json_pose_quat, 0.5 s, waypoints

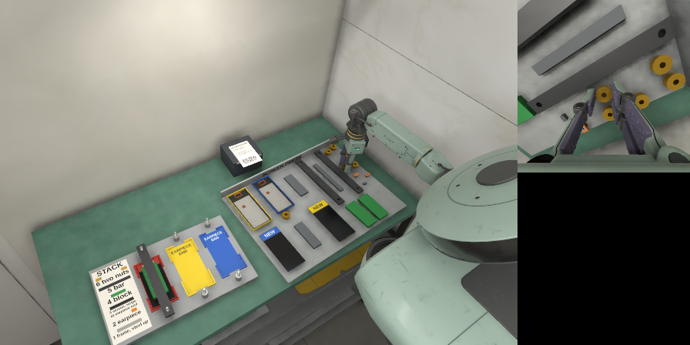R 687 -346 34, 0 0 -100, 89 -47 0, 26. Base. Camera 62 479 1021, 56 -39 -73, -53 -84 4
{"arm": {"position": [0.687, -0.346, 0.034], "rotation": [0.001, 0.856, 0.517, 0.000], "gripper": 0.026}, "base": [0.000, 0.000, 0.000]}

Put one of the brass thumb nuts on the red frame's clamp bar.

{"arm": {"position": [0.682, -0.320, 0.110], "rotation": [0.000, 0.825, 0.565, 0.000], "gripper": 0.024}}
